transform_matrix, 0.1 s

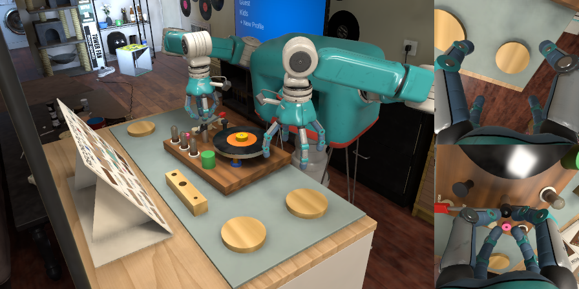R 470 -75 136, 0 0 -100, 91 -41 0, 24, tips 0 -19 122, 18 0 121, 0 18 121, -18 0 121. L 489 283 168, 1 -1 -100, -54 -84 0, 110, tips 0 62 123, 62 0 123, 0 -62 123, -61 0 123. Base. Camera 1059 710 584, -55 -68 -49, -75 65 -6
right matrix: 0.414 0.910 0.004 0.470 0.910 -0.414 0.002 -0.075 0.003 0.003 -1.000 0.136; gripper: 0.024; thumb: 0.000 -0.019 0.122; index: 0.018 0.000 0.121; middle: 0.000 0.018 0.121; ring: -0.018 0.000 0.121
left matrix: 0.841 -0.541 0.006 0.489 -0.541 -0.841 -0.006 0.283 0.009 0.002 -1.000 0.168; gripper: 0.110; thumb: 0.000 0.062 0.123; index: 0.062 0.000 0.123; middle: 0.000 -0.062 0.123; ring: -0.061 0.000 0.123
base: 0.000 0.000 0.000

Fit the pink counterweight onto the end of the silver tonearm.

right matrix: 0.415 0.910 0.003 0.469 0.910 -0.415 0.003 -0.074 0.004 0.002 -1.000 0.129; gripper: 0.018; thumb: 0.000 -0.015 0.121; index: 0.013 0.000 0.119; middle: 0.000 0.013 0.119; ring: -0.013 0.000 0.119
left matrix: 0.841 -0.541 0.007 0.489 -0.541 -0.841 -0.006 0.283 0.009 0.001 -1.000 0.168; index: 0.062 0.000 0.124; ring: -0.062 0.000 0.123
